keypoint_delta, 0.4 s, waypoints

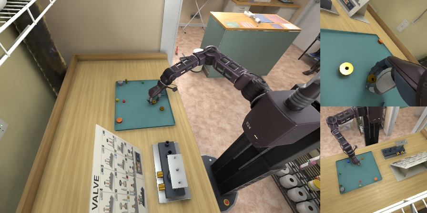R 25 706 638, 0 100 0, -88 0 -48, 19, tips 13 22 104, 20 53 105, 4 55 105, -8 33 51, -18 33 46. Base. Camera 723, 7 76 65, 100 -9 0

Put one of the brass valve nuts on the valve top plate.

R505483477488500493514500507t500514496i499494498m500493497r500500498l500500498 B500501500
